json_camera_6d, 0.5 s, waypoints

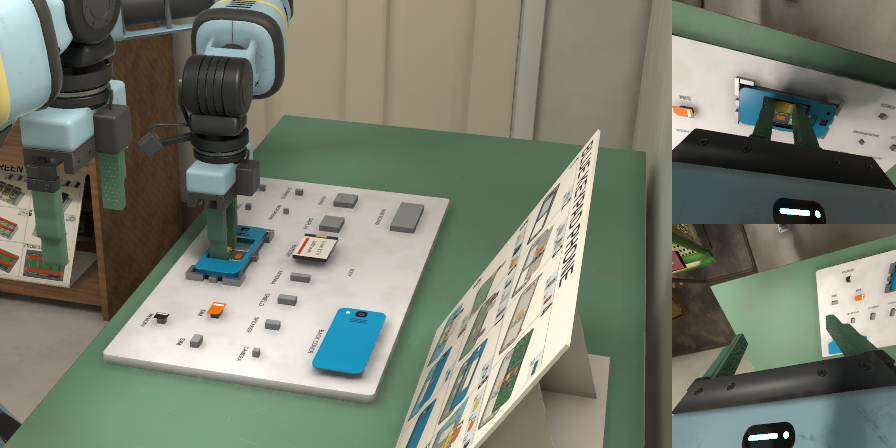R -228 -1 1023, -1 90 44, 25 -42 87, 110. L -141 25 1398, -1 90 44, 25 -42 87, 24. Base. Camera 1468, 1 -90 -44
{"right": {"position": [-0.228, -0.001, 1.023], "rotation": [-0.968, -0.121, 0.218, 0.249, -0.421, 0.872], "gripper": 0.110}, "left": {"position": [-0.141, 0.025, 1.398], "rotation": [-0.969, -0.121, 0.216, 0.247, -0.420, 0.873], "gripper": 0.024}, "base": [0.000, 0.000, 0.000]}

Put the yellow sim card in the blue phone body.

{"right": {"position": [-0.229, -0.001, 1.023], "rotation": [-0.968, -0.121, 0.218, 0.249, -0.421, 0.872], "gripper": 0.110}, "left": {"position": [-0.142, 0.025, 1.398], "rotation": [-0.971, -0.116, 0.208, 0.238, -0.422, 0.875], "gripper": 0.028}, "base": [0.000, 0.000, 0.000]}
